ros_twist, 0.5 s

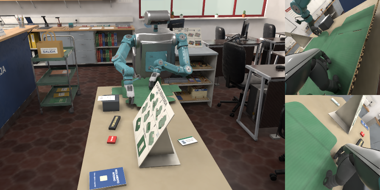R 676 -304 18, -26 1 -97, 96 -6 -26, 28, tips 16 17 107, 16 76 108, 6 44 74. L 387 -87 -1, -1 0 -100, -84 55 0, 28, tips 16 -17 106, 16 -77 107, 6 -43 74. Base. Camera 2173 -489 715, -91 16 -39, 18 98 0

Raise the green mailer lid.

right_twist: {linear: {x: -0.036, y: 0.016, z: -0.019}, angular: {x: 0.00, y: 0.00, z: 0.00}}
right_gripper: {position: 0.028}
right_thumb: {thumb_x: 0.000, thumb_y: 0.000, thumb_z: 0.000}
right_index: {index_x: 0.000, index_y: 0.000, index_z: 0.000}
right_middle: {middle_x: 0.000, middle_y: 0.000, middle_z: 0.000}
left_twist: {linear: {x: 0.000, y: 0.000, z: 0.000}, angular: {x: 0.00, y: 0.00, z: 0.00}}
left_gripper: {position: 0.035}
left_thumb: {thumb_x: 0.000, thumb_y: 0.000, thumb_z: 0.000}
left_index: {index_x: 0.000, index_y: 0.000, index_z: 0.000}
left_middle: {middle_x: 0.000, middle_y: 0.000, middle_z: 0.000}
cmd_vel: {linear: {x: 0.000, y: 0.000}, angular: {z: 0.000}}
